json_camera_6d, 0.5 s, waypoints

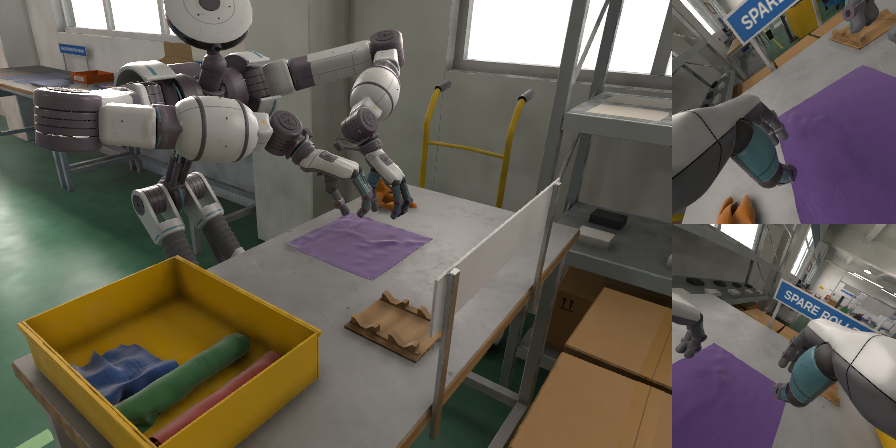R 43 -40 1197, 30 87 39, 84 -4 -54, 30, tips 21 33 153, 30 83 154, 6 84 154. L 143 -43 1407, -1 90 43, -79 -27 56, 49, tips 21 -23 153, 30 -93 155, 6 -93 155. Base. Camera 1465, 1 -91 -42
{"right": {"position": [0.043, -0.040, 1.197], "rotation": [0.453, -0.495, 0.742, 0.839, -0.045, -0.542], "gripper": 0.030, "thumb": [0.021, 0.033, 0.153], "index": [0.030, 0.083, 0.154], "middle": [0.006, 0.084, 0.154]}, "left": {"position": [0.143, -0.043, 1.407], "rotation": [-0.618, 0.330, -0.713, -0.786, -0.272, 0.555], "gripper": 0.049, "thumb": [0.021, -0.023, 0.153], "index": [0.030, -0.093, 0.155], "middle": [0.006, -0.093, 0.155]}, "base": [0.000, 0.000, 0.000]}

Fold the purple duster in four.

{"right": {"position": [-0.013, -0.004, 1.215], "rotation": [0.556, -0.347, 0.755, 0.831, 0.242, -0.501], "gripper": 0.030, "thumb": [0.022, 0.033, 0.153], "index": [0.030, 0.084, 0.154], "middle": [0.006, 0.085, 0.154]}, "left": {"position": [0.143, -0.043, 1.408], "rotation": [-0.618, 0.330, -0.713, -0.786, -0.273, 0.555], "gripper": 0.050, "thumb": [0.021, -0.023, 0.153], "index": [0.030, -0.093, 0.155], "middle": [0.006, -0.093, 0.155]}, "base": [0.000, 0.000, 0.000]}
